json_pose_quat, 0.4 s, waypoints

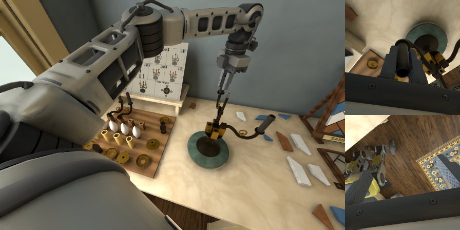R 251 -390 441, 0 0 -100, 0 -100 0, 110. L 568 133 274, 0 0 -100, -64 -77 0, 19. Base. Head 36 44. Camera 106 49 509, 58 43 -69, 59 -80 0
{"right": {"position": [0.251, -0.390, 0.441], "rotation": [0.000, -1.000, 0.001, 0.000], "gripper": 0.110}, "left": {"position": [0.568, 0.133, 0.274], "rotation": [0.000, -0.941, 0.339, 0.001], "gripper": 0.019}, "base": [0.000, 0.000, 0.000], "head": [0.636, 0.762]}

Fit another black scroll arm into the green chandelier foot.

{"right": {"position": [0.250, -0.390, 0.441]}, "left": {"position": [0.567, 0.134, 0.262], "rotation": [-0.001, -0.941, 0.339, 0.001], "gripper": 0.000}}
